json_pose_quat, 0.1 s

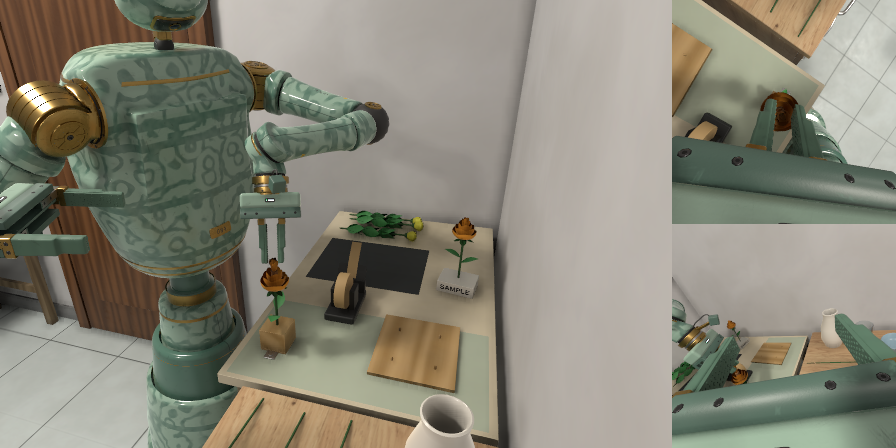R 345 -343 399, 77 64 -7, 64 -77 -5, 110. L 354 -50 214, 25 -32 -91, -78 -62 0, 19. Base. Camera 879 -581 626, -52 74 -42, 82 58 -1
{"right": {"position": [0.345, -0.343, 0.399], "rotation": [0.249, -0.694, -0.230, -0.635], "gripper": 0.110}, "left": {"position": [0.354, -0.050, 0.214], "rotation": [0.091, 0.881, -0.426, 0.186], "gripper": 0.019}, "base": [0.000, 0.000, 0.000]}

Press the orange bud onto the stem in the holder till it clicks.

{"left": {"position": [0.355, -0.050, 0.209], "gripper": 0.011}}
